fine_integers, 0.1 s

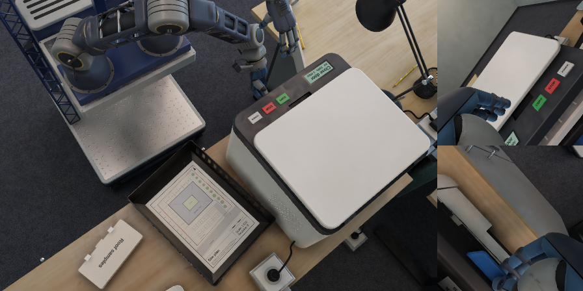R 620 291 116, 98 -2 -18, -18 -1 -98, 0, tips 13 36 103, 18 46 105, 4 46 106, -10 47 102. L 579 273 410, 0 0 -100, -100 0 0, 81, tips 13 10 103, 18 -89 104, 3 -89 105, -11 -90 102. Camera 998 -248 1247, -28 26 -92, 56 83 6
61972,29143,11640,-13418,13531,-11436,0,1306,3572,10323,1804,4572,10531,360,4597,10573,-1002,4689,10152,57929,27284,41000,22201,-22201,-24,8060,1260,1029,10332,1775,-8899,10427,338,-8948,10526,-1057,-9013,10209

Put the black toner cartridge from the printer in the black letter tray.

59304,29025,13403,-13747,13358,-11695,5,1792,6815,8105,1606,2265,9229,428,3219,9838,-947,4242,9961,57933,27278,41000,22210,-22210,-18,8060,1258,1029,10332,1776,-8899,10427,338,-8948,10526,-1058,-9013,10209
